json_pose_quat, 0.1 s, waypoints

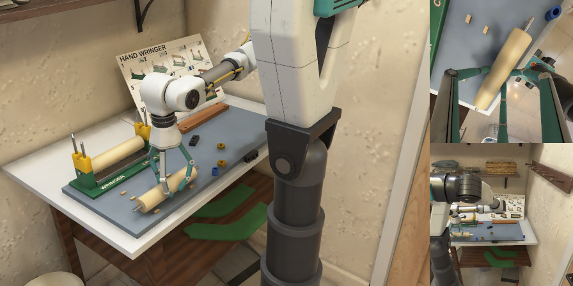R 377 10 50, 0 0 -100, -100 -1 0, 42, tips 0 -34 199, 18 16 197, -17 17 197. Base. Camera -306 624 706, 56 -67 -49, -77 -63 -3
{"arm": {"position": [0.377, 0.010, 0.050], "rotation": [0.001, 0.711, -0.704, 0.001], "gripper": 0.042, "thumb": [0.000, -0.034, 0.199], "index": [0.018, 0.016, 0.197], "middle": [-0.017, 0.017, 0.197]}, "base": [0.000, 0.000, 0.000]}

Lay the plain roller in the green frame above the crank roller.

{"arm": {"position": [0.397, 0.010, 0.085], "rotation": [-0.001, 0.711, -0.704, -0.002], "gripper": 0.027, "thumb": [0.000, -0.019, 0.196], "index": [0.012, 0.007, 0.195], "middle": [-0.011, 0.007, 0.195]}}
